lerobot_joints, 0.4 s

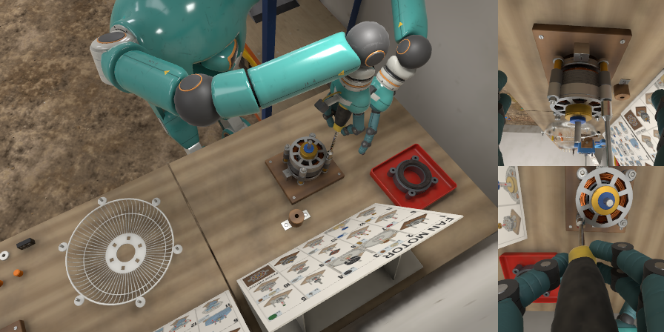R joints 133 31 -73 62 104 -103 -108, 547 31 246, 0 0 -100, -99 17 0, 15, tips 0 -17 145, 12 15 146, -12 16 146. L joints 119 70 -90 92 -45 65 23, 527 108 134, -13 -56 -82, 97 -24 1, 126, tips 0 75 146, 12 -74 147, -12 -74 147. Torso joints 387. Base. Camera 762 -419 930, -36 30 -88, 68 73 -3
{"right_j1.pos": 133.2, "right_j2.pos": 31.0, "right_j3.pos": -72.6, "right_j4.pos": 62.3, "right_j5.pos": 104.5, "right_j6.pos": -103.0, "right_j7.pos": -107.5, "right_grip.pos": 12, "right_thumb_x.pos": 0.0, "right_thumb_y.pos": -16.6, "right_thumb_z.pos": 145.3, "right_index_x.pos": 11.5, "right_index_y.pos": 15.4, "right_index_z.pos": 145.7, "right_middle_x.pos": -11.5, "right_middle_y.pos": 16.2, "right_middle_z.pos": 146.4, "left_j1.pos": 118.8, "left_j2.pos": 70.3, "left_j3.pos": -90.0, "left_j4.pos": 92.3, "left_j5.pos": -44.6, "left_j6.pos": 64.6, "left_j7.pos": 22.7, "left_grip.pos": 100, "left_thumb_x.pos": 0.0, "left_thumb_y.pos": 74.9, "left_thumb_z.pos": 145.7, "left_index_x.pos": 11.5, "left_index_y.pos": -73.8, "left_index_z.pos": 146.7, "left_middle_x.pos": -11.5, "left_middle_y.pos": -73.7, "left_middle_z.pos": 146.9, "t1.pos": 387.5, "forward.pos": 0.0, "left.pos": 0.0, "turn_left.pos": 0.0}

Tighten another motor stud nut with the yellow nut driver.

{"right_j1.pos": 135.4, "right_j2.pos": 31.7, "right_j3.pos": -76.9, "right_j4.pos": 61.5, "right_j5.pos": 107.7, "right_j6.pos": -101.0, "right_j7.pos": -54.1, "right_grip.pos": 0, "right_thumb_x.pos": 0.0, "right_thumb_y.pos": 1.5, "right_thumb_z.pos": 137.3, "right_index_x.pos": 11.5, "right_index_y.pos": 0.6, "right_index_z.pos": 139.8, "right_middle_x.pos": -11.5, "right_middle_y.pos": 1.2, "right_middle_z.pos": 139.4, "left_j1.pos": 119.0, "left_j2.pos": 70.3, "left_j3.pos": -90.0, "left_j4.pos": 92.3, "left_j5.pos": -44.6, "left_j6.pos": 64.7, "left_j7.pos": 22.8, "left_grip.pos": 100, "left_thumb_x.pos": 0.0, "left_thumb_y.pos": 75.6, "left_thumb_z.pos": 145.8, "left_index_x.pos": 11.5, "left_index_y.pos": -72.8, "left_index_z.pos": 146.4, "left_middle_x.pos": -11.5, "left_middle_y.pos": -72.9, "left_middle_z.pos": 146.5, "t1.pos": 386.6, "forward.pos": 0.0, "left.pos": -0.1, "turn_left.pos": 0.0}
